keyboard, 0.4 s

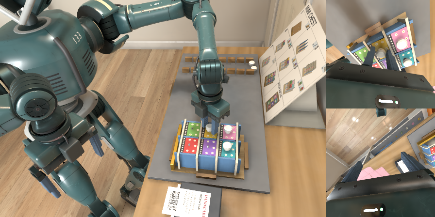R -236 449 312, 0 100 0, 60 0 80, 110. L 77 605 549, 1 100 0, 61 -1 -79, 31. Base. Camera 706, -8 68 73, 99 11 0

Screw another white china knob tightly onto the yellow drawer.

L> q7 x15
